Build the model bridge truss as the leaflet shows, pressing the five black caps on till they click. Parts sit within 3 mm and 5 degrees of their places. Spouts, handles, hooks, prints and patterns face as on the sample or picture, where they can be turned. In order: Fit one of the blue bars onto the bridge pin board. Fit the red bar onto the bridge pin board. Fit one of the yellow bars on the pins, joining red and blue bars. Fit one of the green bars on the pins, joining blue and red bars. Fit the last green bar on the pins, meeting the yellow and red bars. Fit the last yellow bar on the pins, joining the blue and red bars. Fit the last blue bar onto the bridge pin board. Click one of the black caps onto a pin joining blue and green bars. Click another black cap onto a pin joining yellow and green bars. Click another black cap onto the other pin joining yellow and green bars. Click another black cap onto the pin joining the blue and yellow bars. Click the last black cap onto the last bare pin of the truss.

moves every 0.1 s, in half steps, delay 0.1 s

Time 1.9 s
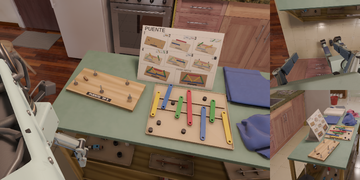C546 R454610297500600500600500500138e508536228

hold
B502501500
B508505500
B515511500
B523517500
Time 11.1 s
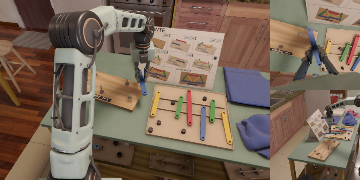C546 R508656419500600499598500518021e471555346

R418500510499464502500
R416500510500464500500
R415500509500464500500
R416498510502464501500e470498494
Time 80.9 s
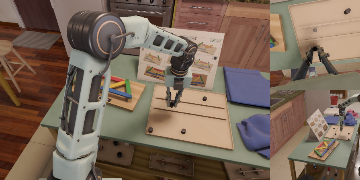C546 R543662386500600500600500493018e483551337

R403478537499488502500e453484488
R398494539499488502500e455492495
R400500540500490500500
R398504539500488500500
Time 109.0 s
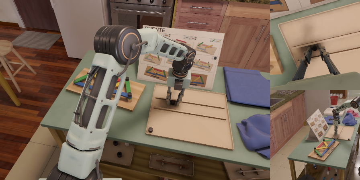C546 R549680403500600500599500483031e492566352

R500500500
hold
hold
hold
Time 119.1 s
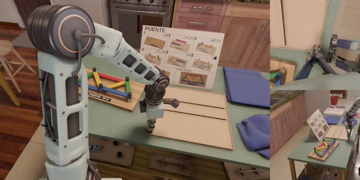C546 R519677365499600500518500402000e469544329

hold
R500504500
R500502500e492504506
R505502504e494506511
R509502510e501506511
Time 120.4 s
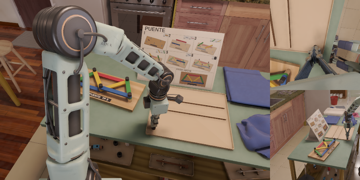C546 R523676369499600500518500402000e469546332

R500488500
R500490500
R500494500
R500496500
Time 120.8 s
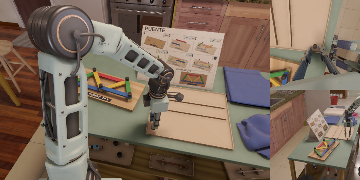C546 R523673368499600500518500402029e469545330

hold
hold
hold
R500508500
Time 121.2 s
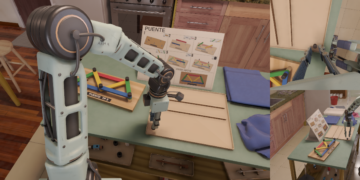C546 R523672368499600500518500402029e469545329

R500518500
R500524500
R502528501
R500524500
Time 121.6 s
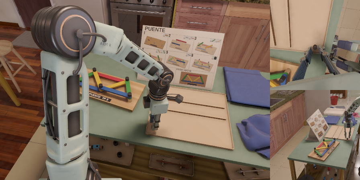C546 R523676368499600500518500402029e469546332

R500520500
R500510500
hold
hold
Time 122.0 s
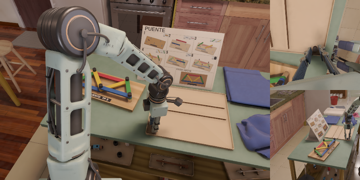C546 R523680368499600500518500402029e471548335

R500500500500500500471
hold
hold
hold
hold
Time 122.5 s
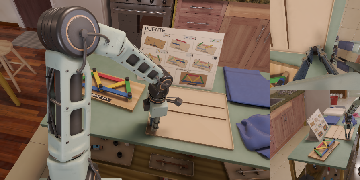C546 R523680368499600500518500402018e471548335

hold
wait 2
R500484500
R498464499
R490438505
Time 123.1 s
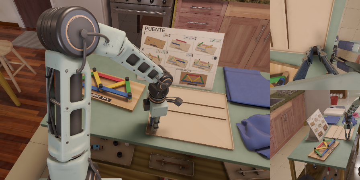C546 R523678369499600500518500402018e470547334

R478418514
R456420530498496499500
R432440545498490499500
R416468556500486500500
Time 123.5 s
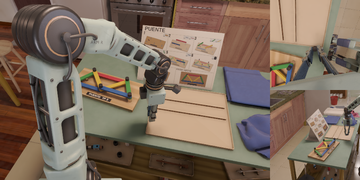C546 R519664371500600500518500402018e466542322

R408486560500484500500
R407496562499484502500
R405500563501484503500
R407502562502486501500
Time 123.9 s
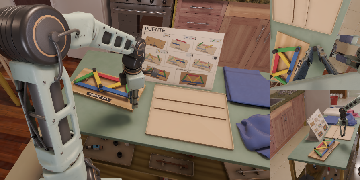C546 R498658385500600499530499405018e460541321

R406500561502486501500
R406500561499486502500
R406500561499486502500e459520533
R407500562502486501500e457522532
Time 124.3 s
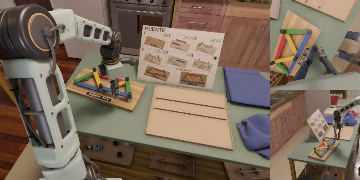C546 R478658398500600499540499409018e453544327

R407500562502486501500
R408500560501486503500
R410500560502486501500
R408500560502486501500
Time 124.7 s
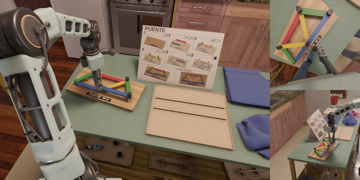C546 R460658410501600499549499413018e444550334

R406502561502484501500
R410504560502482501500
R411508558501482503500
R424518550499488502500
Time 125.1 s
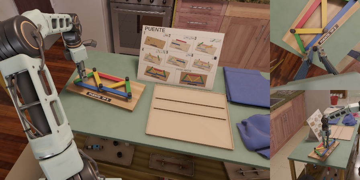C546 R437658425501600499560499420018e436559343

R442526540
R467526523
R489518509
R497508501
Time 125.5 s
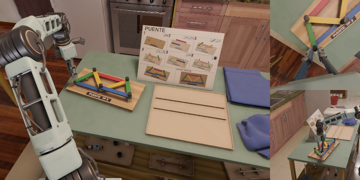C546 R424663434501600499564498424018e431569351

R499504502502500501500
hold
hold
R501506498
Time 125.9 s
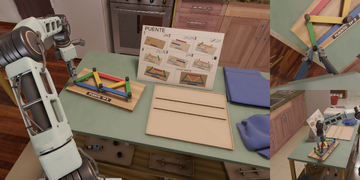C546 R423664435500600500564500423018e431569351

R501514498
R500518500
R499516502
R500514500
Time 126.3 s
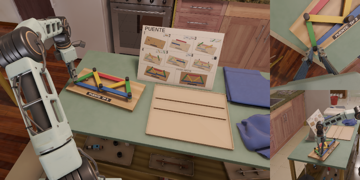C546 R424666434500600500564500423018e431569351

R500516500
R500518500
R500520500
R500528500
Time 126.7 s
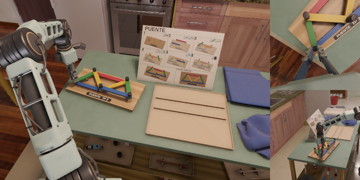C546 R423669434500600500564500423018e431570352

R500534500
hold
hold
R500524500
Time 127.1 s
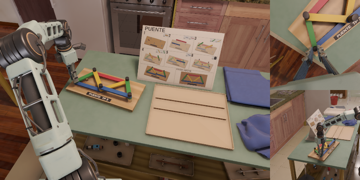C546 R423670434500600501564501424018e431570352

R500514500
R500504500
R500496500
R500494500
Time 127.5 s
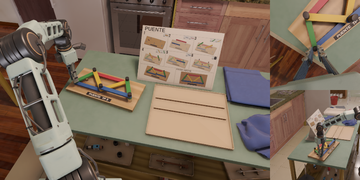C546 R423670434500600500564500424018e431570352

hold
hold
R500500500
hold
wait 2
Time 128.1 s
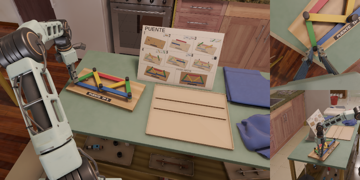C546 R423670434500600500564500424018e431570352

R501500498500500500512
hold
hold
R500500500
R500494500
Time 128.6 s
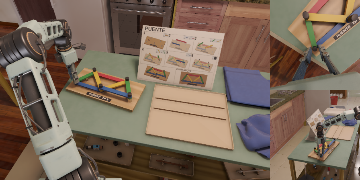C546 R423670434500600500564500424030e431570352

R500480500
R500460500
R501438498
R503422491500500500530
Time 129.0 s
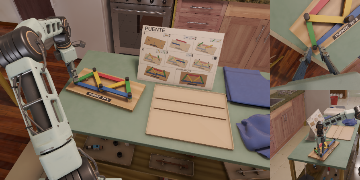C546 R424665434500600500564500424030e431568351

R508418471
R514424452
R519446437
R519466437
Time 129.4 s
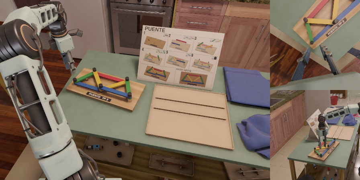C546 R425648428500600500564500424050e434559342

R514482452
R507492473
R503498491
R501500498
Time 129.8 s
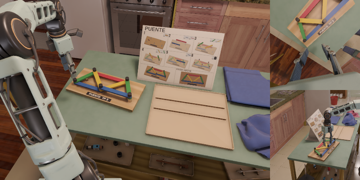C546 R428643418500600501564501424060e438551333

R500500500498500499500
hold
hold
hold
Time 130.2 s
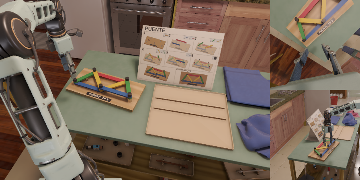C546 R428642418500600500564500424060e438551333

hold
hold
hold
hold
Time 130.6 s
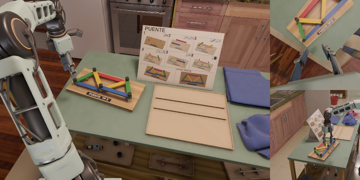C546 R428642418500600500564499424060e438551333

hold
hold
hold
hold
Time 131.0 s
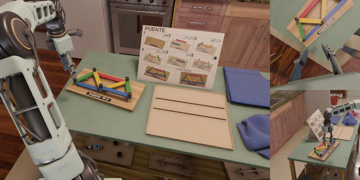C546 R428643418500600500564499424060e438551333

done
